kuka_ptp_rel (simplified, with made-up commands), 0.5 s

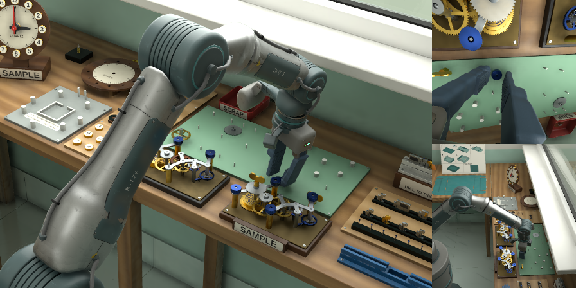R joints 23 37 85 11 56 4, 622 -205 18, 8 13 -99, 53 83 16, 27. Torso joints 25. Base. Camera -617 -439 934, 79 24 -56, 32 -95 5

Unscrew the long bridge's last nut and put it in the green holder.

PTP_REL {A1 -6.35, A2 -5.95, A3 2.61, A4 -4.73, A5 3.17, A6 19.01}
